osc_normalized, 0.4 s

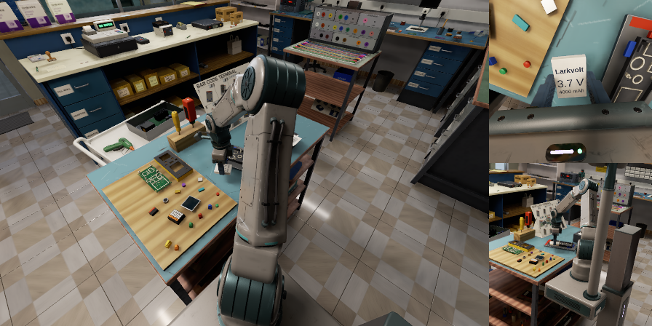R 473 -259 87, 0 0 -100, 61 -79 1, 47. Base. Camera -18 93 704, 51 -49 -70, -69 -72 0

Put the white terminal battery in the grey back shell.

[-0.023, -0.606, -0.025, -0.013, 0.000, -0.253, 0.21, 0.000, 0.000, 0.000]
